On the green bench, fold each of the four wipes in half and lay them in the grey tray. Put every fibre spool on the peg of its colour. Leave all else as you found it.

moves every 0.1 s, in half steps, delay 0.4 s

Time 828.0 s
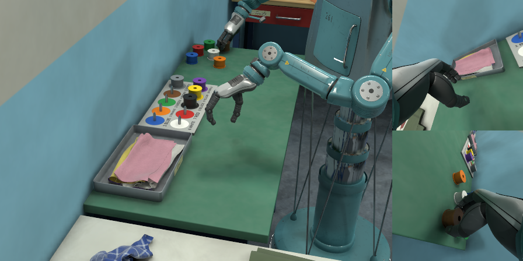C529 R536718827465592520450500414041t515516624i521573625m504571625e613635809 L525690608488599495593513533050t515485624i521421625m504421625e617659583

R477482454500504500500
R471492440500506500500
R470498433500506500500e487484505
R470500433500506500500e485482504
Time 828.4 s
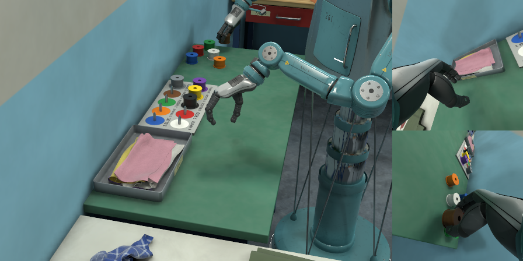C529 R536709826465592520450500414041t515516624i521573625m504571625e615628811 L525690608488599495593513533050t515485624i521421625m504421625e617659583

R470500433500508500500
R469500435500508500500
R469498435499506502500
R469498435499506502500
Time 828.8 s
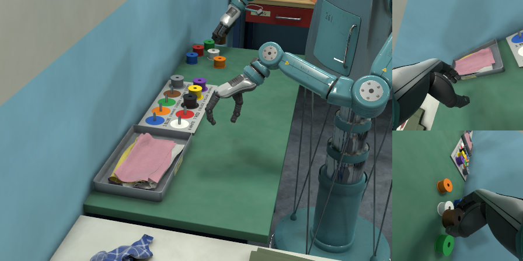C529 R530707814466592522446500416041t515516624i521573625m504571625e614623812 L525690608488599495593513533050t515485624i521421625m504421625e617659583

R472498438500506500500
R474498443500504500500
R476498447500504500500
R477498450500504500500
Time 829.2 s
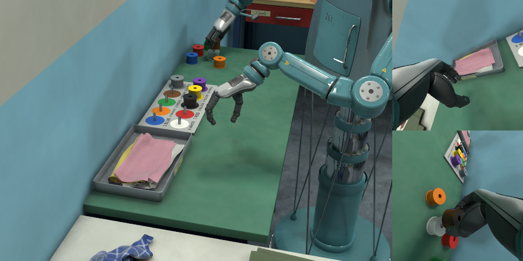C529 R524707800467591524442500419041t515516624i521573625m504571625e606617813 L525690608488599495593513534050t515485624i521421625m504421625e617660583

R480502449500504500500
R475500444500506500500
R472500438502506501500
R471500435502506501500t500512498i500493499
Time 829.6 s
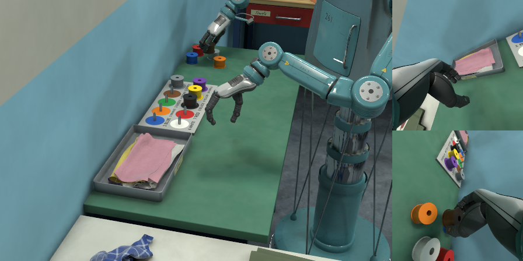C529 R518707788468591525439500421041t515516624i521573625m504571625e592609811 L525690608488599495593513533050t515485624i521421625m504421625e617660583

R470500433500506500500
R468498432500506500500
R470498433500506500500
R470498433500506500500
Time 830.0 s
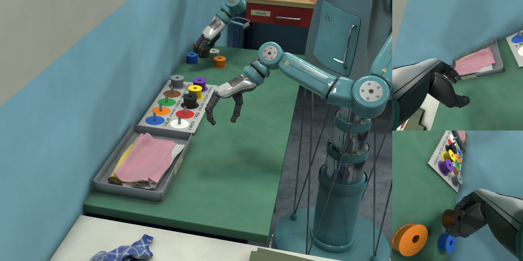C529 R513707776469591526436500423041t515516624i521573625m504571625e580607807 L525690608488599495593513534050t515485624i521421625m504421625e617660583

R470498433500506500500
R468498432500506500500e468546474
R468500432499508502500e465542470
R468498432499508502500e463544465
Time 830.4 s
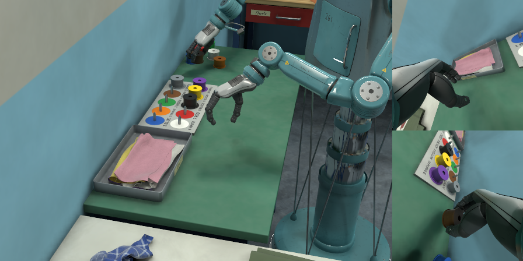C529 R506707761470591528432500427041t515517624i521573625m504572625e575614805 L525690608488599495593513533050t515485624i521421625m504421625e617660583

R470500433500506500500
R469498435500506500500
R469498435500506500500
R471500435500506500500
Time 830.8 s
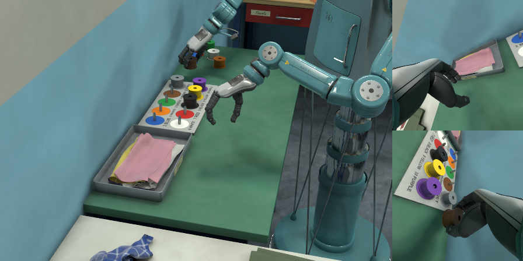C529 R500706747472591529428500430041t515517624i521573625m504572625e568625800 L525690608487599495593514533050t515485624i521421625m504421625e617659583

R472498438499506502500
R475500446
R479506455500504500500
R482510463
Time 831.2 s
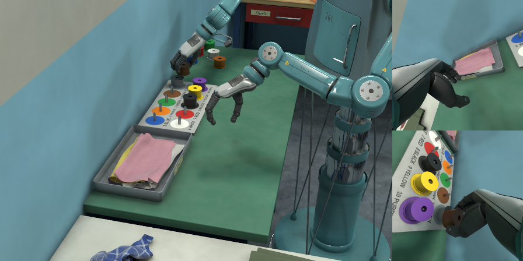C529 R493706733473591531425501434041t515517624i521573625m504572625e561634791 L525690608488599495593513533050t515485624i521421625m504421625e617659583

R486512469
R490512475
R493510481
R496506489
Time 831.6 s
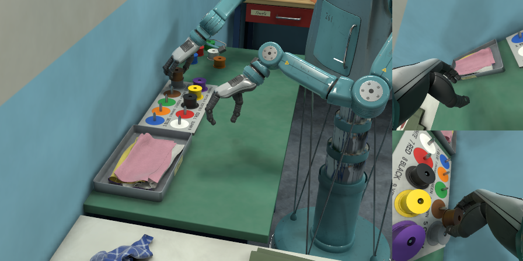C529 R488707721474591532423500436041t515517624i521573625m504572625e555641781 L525690608488599495593513533050t515485624i521421625m504421625e617659583

hold
hold
hold
R499502502
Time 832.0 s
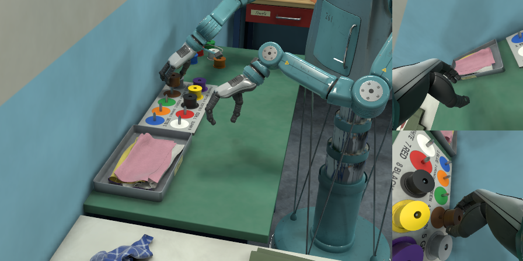C529 R486709716475591532422500437041t515517624i521573625m504572625e553644776 L525690608488599495593513533050t515485624i521421625m504421625e617659583

R496506503
R496510503
R499510502
R500510500
R500512500
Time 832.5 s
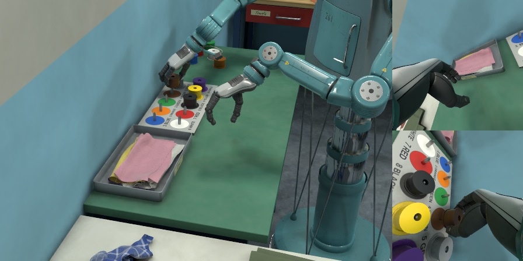C529 R485710715475591532422500437041t515517624i521573625m504572625e553644775 L525690608488599495593513533050t515485624i521421625m504421625e617659583

R500512500
R501512498
R501512498
R500512500
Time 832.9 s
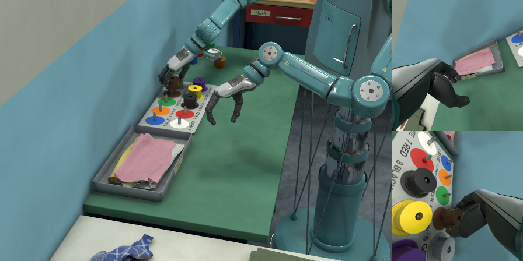C529 R485712715475591532422500437041t515517624i521573625m504572625e553645775 L525690608488599495593513533050t515485624i521421625m504421625e617659583

R500512500
R500510500
R500510500
R500510500
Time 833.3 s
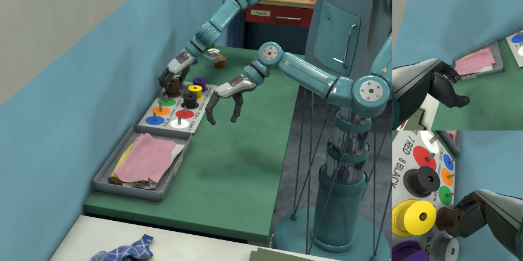C529 R485715715475591532423500437041t515517624i521573625m504572625e553646774 L525690608488599495593513533050t515485624i521421625m504421625e617659583

R500510500
R500508500
hold
hold
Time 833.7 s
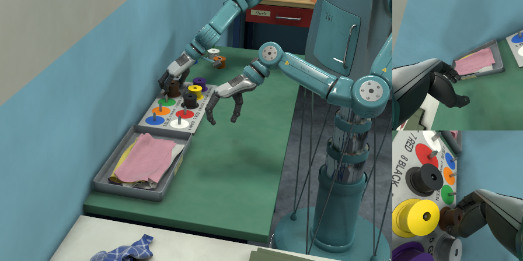C529 R485717715474591532422500437041t515517624i521573625m504572625e553647773 L525690608488599495593513533050t515485624i521421625m504421625e617659583

Rt500510499
Rt500505500i500496500m500498500
Rt500499500i500501500m500501500
hold
Rt500499500i500502500m500502500
Rt500498500i500502500m500502500
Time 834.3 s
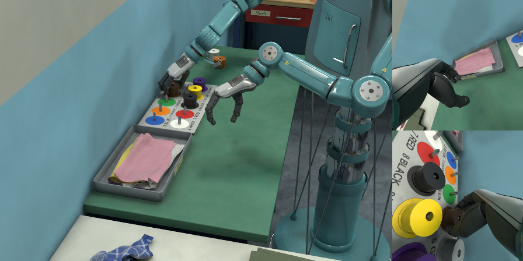C529 R485719715475591532422500437041t515517624i521573625m504572625e554648772 L525690608488599495593513533050t515485624i521421625m504421625e617659583

Rt500497500i500503500m500503500
Rt500494500i500507500m500509500
Rt500497500
hold
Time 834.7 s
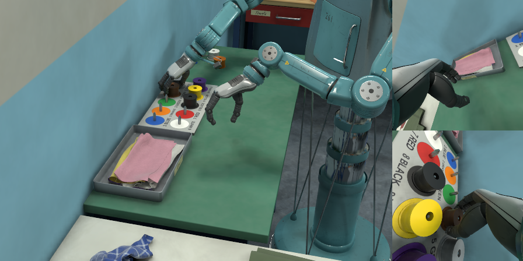C529 R485719715475591532422500437045t515514625i521575626m504574625e554648773 L525690608488599495593513533050t515485624i521421625m504421625e617659583

hold
Ri500501500
hold
hold
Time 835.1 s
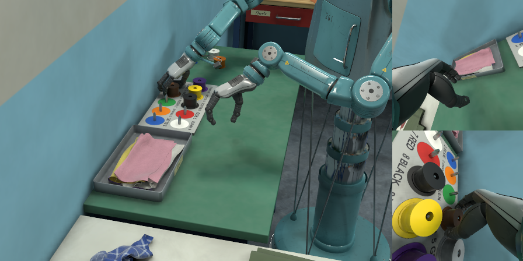C529 R485719715475591532422500437057t515510625i521582626m503582625e554648773 L525690608488599495593513533050t515485624i521421625m504421625e617659583

hold
R500492500m501500500
R500484500
R500474500
R500466500i500501500m500501500
R500458504
R503458508500502500500t500499500
R508468526500506500500
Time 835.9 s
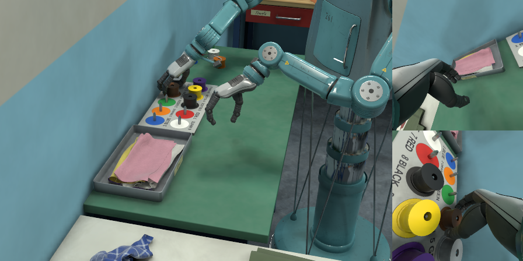C529 R485717715474591532423500437058t515510624i521583626m504583625e553647773 L525690608488599495593513533050t515485624i521421625m504421625e617659583

R513482544500508500500e511474534
R518492561500510500500
R520498571500512500500i500501500m500501500
R522502575500514500500
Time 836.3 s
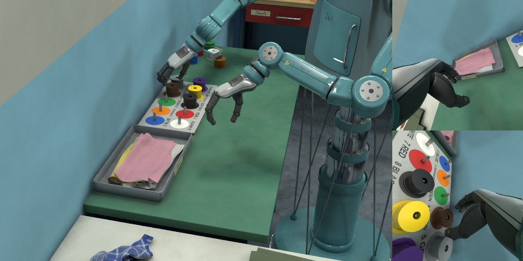C529 R485709716474591532422500437059t515510624i521584626m504584625e553644776 L525690608488599495593513533050t515485624i521421625m504421625e617659583

R522500575500514500500
R522500575500514500500
R521500576501514498500
R521502576501514498500
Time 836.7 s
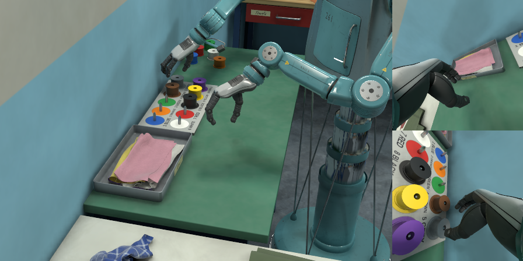C529 R489706728477591533418500443059t515509624i521584626m504584625e557639785 L525690608488599495593513533050t515485624i521421625m504421625e617659583

R522502575500512500500
R522500575500512500500
R521500576502514501500t500499500i500501500m500501500
R521500576500514500500
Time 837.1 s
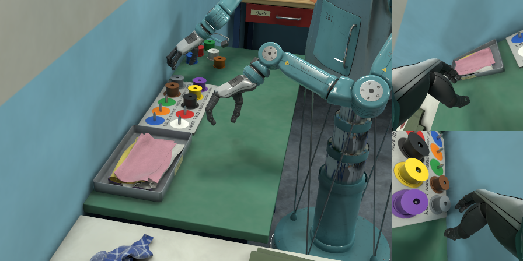C529 R493706742480591535413500451060t515509625i521584626m504584625e563632794 L525690608488599495593513533050t515485624i521421625m504421625e617659583

R524500575500514500500
R524500575500514500500
R522502575500514500500
R521502576500514500500t500499500
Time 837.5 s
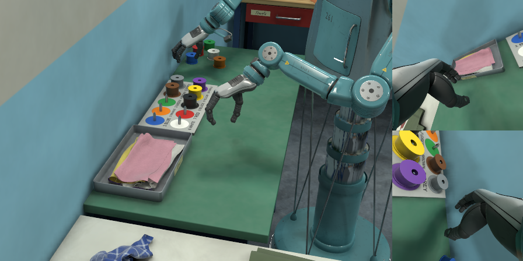C529 R498706761484591538408500461060t515509625i521585626m504585625e569624800 L525690608488599495593513533050t515485624i521421625m504421625e617659583

R521500576501514498500
R521500576501514498500
R521500576500514500500i500501500m500501500
R521500576500512500500
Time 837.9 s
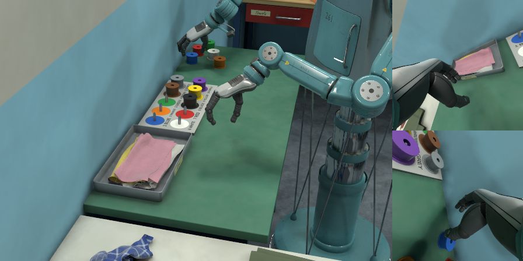C529 R503707777487591539405500470062t515509625i521585626m504585625e574616804 L525690608488599495593513533050t515485624i521421625m504421625e617659583

R522500575500512500500
R522500575502514501500
R522500575500514500500t500499500m500501500
R521502576500514500500
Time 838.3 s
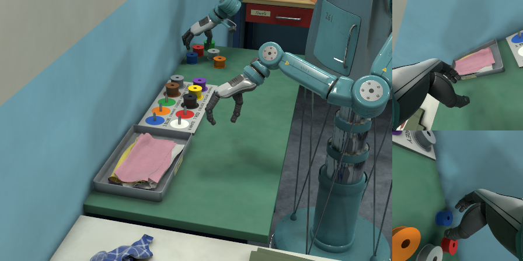C529 R508707793492591540402500480062t515508625i521585626m504585625e577609806 L525690608488599495593513533050t515485624i521421625m504421625e617659583

R523502577500514500500
R523500577500514500500
R521500572500514500500i500501500
R518510561502512501500
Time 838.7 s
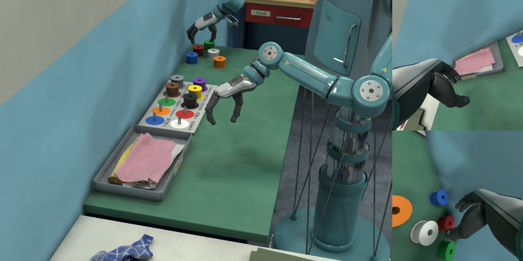C529 R513707809496591540401500489063t515508625i521586626m504586625e580604807 L525690608488599495593513533050t515485624i521421625m504421625e617659583

R514520546502508501500
R508534526
R502544510
R499544502
